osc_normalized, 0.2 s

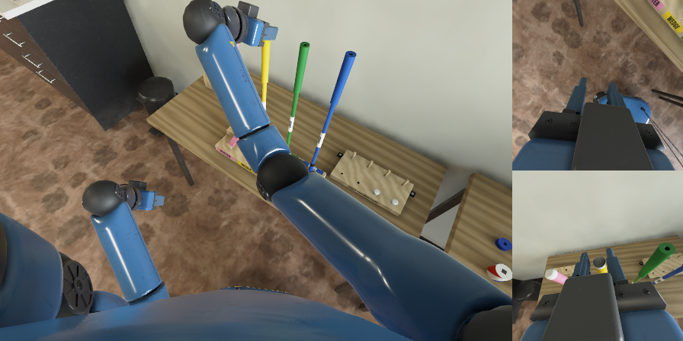R 723 55 518, 77 -45 -46, -50 -86 0, 33. L 378 350 189, 41 0 -91, 0 -100 0, 40. Base. Camera 98 8 872, 52 6 -85, 11 -99 0

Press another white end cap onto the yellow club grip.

[0.000, 0.000, 0.000, 0.000, 0.000, 0.000, 0.10, 0.000, 0.000, 0.000, 0.000, 0.000, 0.000, 0.15, 0.000, 0.000, 0.000]
